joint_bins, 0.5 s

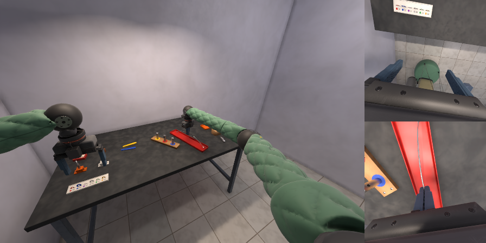R joints 73 38 -68 59 72 -92 -5, 998 -422 78, 0 0 -100, 40 -92 0, 1. L joints 92 52 -82 126 96 -97 74, 616 179 278, 0 0 -100, 0 -100 0, 110. Torso joints 658. Camera 151 -34 648, 83 -33 -44, -37 -93 0

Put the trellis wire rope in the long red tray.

119 125 126 120 125 140 125 0 128 128 128 128 128 128 128 255 128
